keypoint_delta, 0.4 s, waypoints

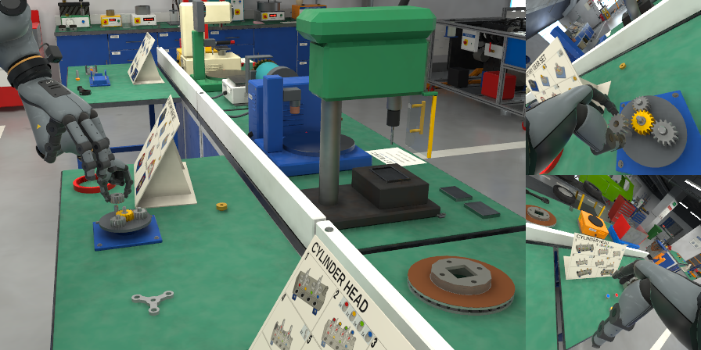R -295 304 909, 0 100 0, 88 0 -48, 96, tips 17 -13 122, 29 106 123, 6 107 125, -18 107 121. L -418 633 1591, 0 100 -1, -71 0 -70, 21, tips 17 -20 123, 26 -71 125, 6 -45 64, -14 -43 56. Base. Camera 1559, 0 34 94, 100 1 0

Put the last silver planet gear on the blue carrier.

R500500501500500499500500499 L498503500510499510488500489t504482496i498518495m500500500r500500500 B500500500
